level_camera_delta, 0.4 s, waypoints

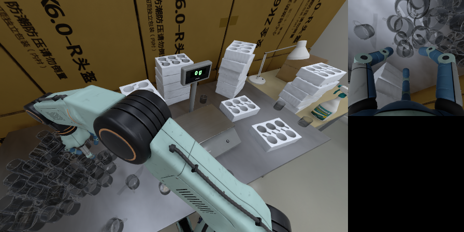R -373 517 277, 1 100 -1, -68 1 73, 63, tips 0 -39 146, 34 20 147, -34 20 147. Base. Head -22 47. Camera 1505, 0 73 68, 100 0 0

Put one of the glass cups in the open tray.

R516513519501549500499t500500500i500500500m500500500 B500500500
